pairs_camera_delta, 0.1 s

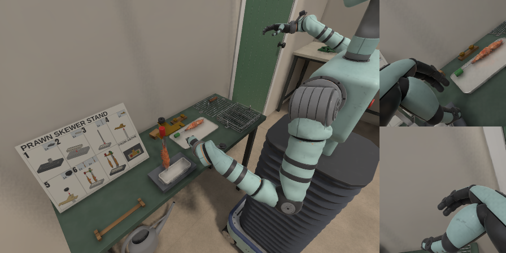R 439 -517 1039, -81 56 -18, -52 -53 67, 49, tips 13 8 105, 20 71 105, 5 70 105. L 22 96 850, 3 45 89, 59 71 -38, 37, tips 12 -14 105, 20 -64 106, 6 -64 105. Base. Camera 727, -2 -78 -63

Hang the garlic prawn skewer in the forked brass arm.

R: position x=+0 y=+0 z=+1 rotation rx=+0.0 ry=+0.0 rz=+0.0 grip=+1 thumb thumb_x=+0 thumb_y=+0 thumb_z=+0 index index_x=+0 index_y=+0 index_z=+0 middle middle_x=+0 middle_y=+0 middle_z=+0 | L: position x=+3 y=-9 z=+59 rotation rx=-1.9 ry=-0.6 rz=+0.7 grip=+1 thumb thumb_x=+0 thumb_y=+0 thumb_z=+0 index index_x=+0 index_y=-1 index_z=+0 middle middle_x=+0 middle_y=+0 middle_z=+0 | base forward=+0 left=+0 turn_left=+0.0
